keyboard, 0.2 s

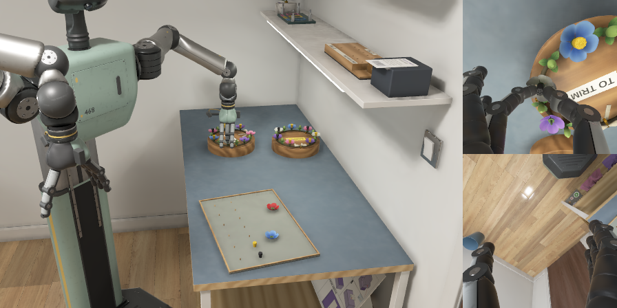R -361 552 895, 0 100 0, 60 0 80, 126, tips 0 -75 145, 23 74 147, 0 74 147, -23 74 147. L -21 858 1878, -1 100 -3, 7 3 100, 6, tips 0 13 143, 23 -78 145, 0 -11 146, -23 -78 145. Base. Camera 944, 0 45 89, 100 1 0

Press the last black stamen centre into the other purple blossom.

R> d1 w1 L> d1 r4 w1 x6 thumb 0 11 5 middle 0 -17 8
